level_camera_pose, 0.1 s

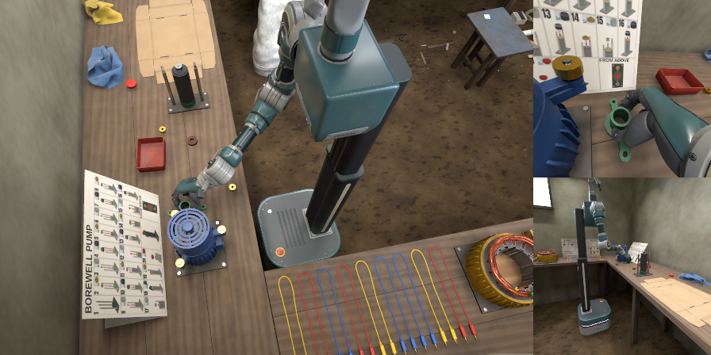R -249 1202 458, -14 90 -42, -94 1 34, 32, tips 15 23 124, 24 70 125, 6 71 125, -10 40 62, -21 39 56. Base. Camera 2036, 2 90 43, 100 -3 0
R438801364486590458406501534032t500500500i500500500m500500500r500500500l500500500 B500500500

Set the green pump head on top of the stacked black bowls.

R438799365486590458406501534018t503527491i498485496m500487495r500500497l500500499
